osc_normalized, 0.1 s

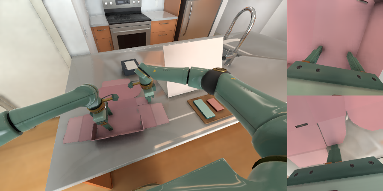R 531 -198 13, -1 -15 -99, 99 -11 1, 0. L 457 45 16, -2 -20 -98, -99 11 0, 80. Base. Camera 123 -27 521, 65 -22 -73, -32 -95 0

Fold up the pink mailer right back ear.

[0.000, 0.000, 0.016, 0.000, 0.000, 0.000, 1.00, 0.000, 0.000, 0.000, 0.000, 0.000, 0.000, -0.46, 0.000, 0.000, 0.000]
